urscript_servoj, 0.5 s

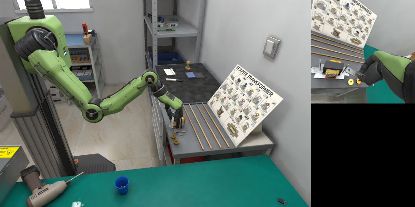R joints 31 15 95 -92 23, 610 -292 978, -1 1 -100, 89 -45 -1, 4, tips 13 39 124, 22 57 125, 8 59 126, -10 36 64. Torso joints 757. Base. Camera 426 -993 1519, 12 83 -54, 99 -15 -1
servoj([0.5393, 0.2651, 1.6505, -1.6100, 0.4052])
rq_move(244)
set_thumb([0.013, 0.039, 0.124])
set_index([0.022, 0.057, 0.125])
set_middle([0.008, 0.059, 0.126])
set_ring([-0.010, 0.036, 0.064])
set_torso([0.757])
set_base([0.000, 0.000, 0.0000])

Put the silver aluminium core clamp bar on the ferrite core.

servoj([0.5535, 0.2016, 1.6340, -1.5423, 0.3097])
rq_move(255)
set_thumb([0.019, 0.064, 0.113])
set_index([0.020, 0.043, 0.119])
set_middle([0.006, 0.045, 0.119])
